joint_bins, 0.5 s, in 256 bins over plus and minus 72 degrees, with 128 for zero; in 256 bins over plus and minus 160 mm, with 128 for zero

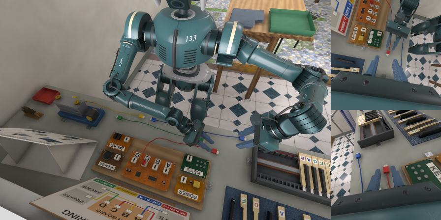R joints 67 3 -95 88 -120 29 8, 388 237 47, 10 81 -58, 99 -12 0, 30. L joints 64 72 -47 98 -67 97 -62, 421 329 214, -2 -50 -87, -100 1 2, 38. Torso joints 362. Base. Camera 768 203 770, -56 -24 -79, -34 94 -5

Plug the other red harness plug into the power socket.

123 121 125 116 128 123 123 20 128 128 128 128 128 128 128 88 128 128 128 128
